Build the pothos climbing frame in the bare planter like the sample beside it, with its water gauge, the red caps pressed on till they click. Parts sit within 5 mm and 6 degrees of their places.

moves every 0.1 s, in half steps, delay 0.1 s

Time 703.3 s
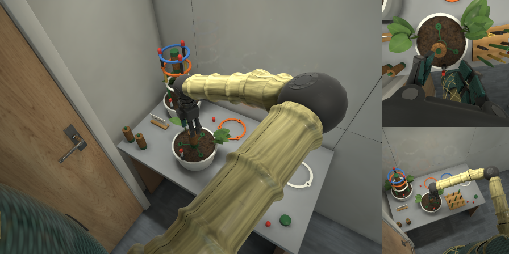C550 R483692407498600500554501416058e553579321

R550514419499488498500e553498435
R548522420499488498500
R550528419498488501500
R549530421498488501500e544506435
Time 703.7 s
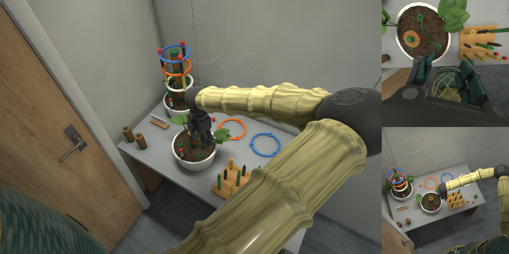C550 R494696389499600500562501421058e564579307

R549536421499486498500e541512436
R546540425499486498500e536516441
R537546438499488498500e526520457
R524550458500492500500e518524472
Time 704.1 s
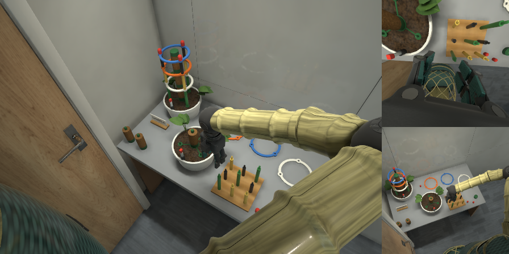C550 R505704372499600500569501428058e572582294

R511548477498494501500e507526492
R504540494e502522504
R500522500
hold
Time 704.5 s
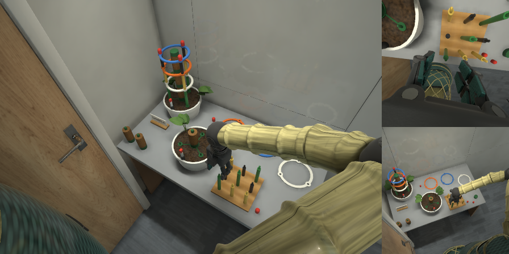C550 R507714368499600499572501431058e572587293

R500498500
hold
hold
hold
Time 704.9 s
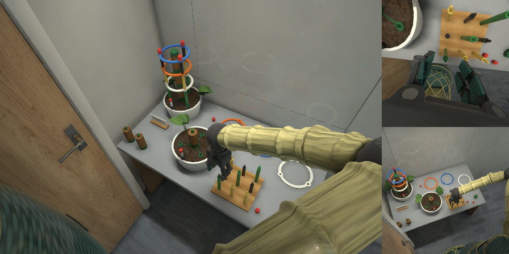C550 R508714368499600499572500431058e572587293

R500526500502500499474
R500554500
R498566501e493540519
R498564501e493546517
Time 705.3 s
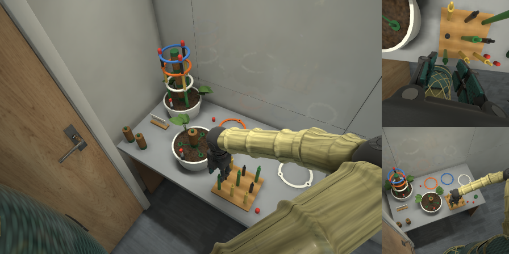C550 R508722368499600500572501431031e571592296

R499554498
R499536498500500500500
R501516502
hold
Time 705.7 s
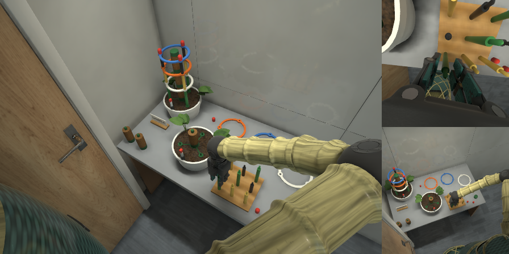C550 R508732368499600500572500431032e570598299

R497500499
hold
hold
hold
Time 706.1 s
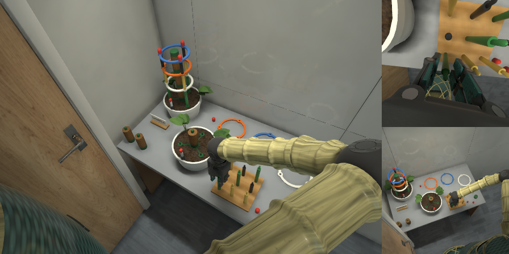C550 R508732368499600500572501431032e570598299

R498500501500500500468
hold
R500498500
hold
hold
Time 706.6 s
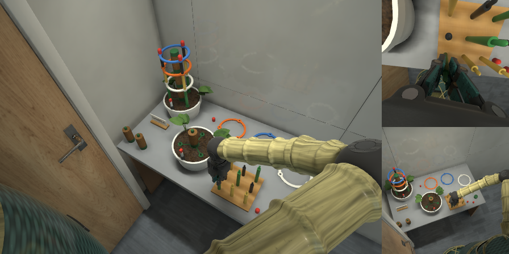C550 R508732368499600500572501431011e570598299

hold
R498484501
R498454501
R494428507e504456489
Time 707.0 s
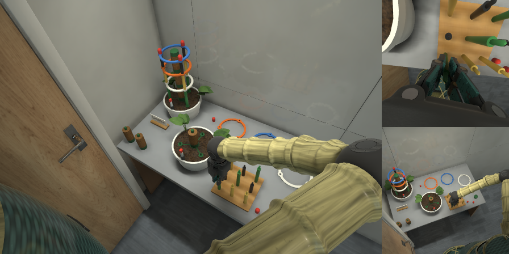C550 R507730368499600500572501431010e571594298

R485414516e502454490
R473414531e491456509
R458428547e478464533
R446442563e466472554
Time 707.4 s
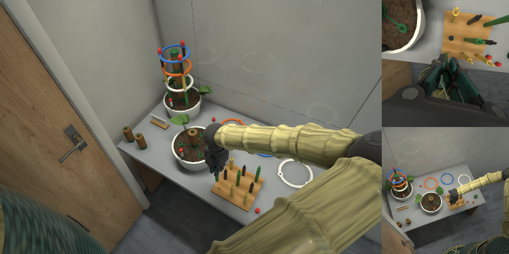C550 R503711373499600500572501431010e569585300

R439460571e458484564
R435470577e450494572
R430480577e449502571
R430484577e442506574
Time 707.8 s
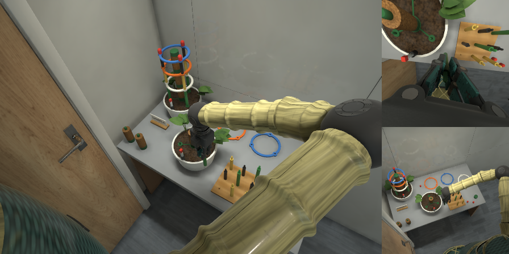C550 R489703389499600499572500431010e558583315

R431486579e440506570
R430484582e441510566
R431486579e439510562
R433490574e439510558
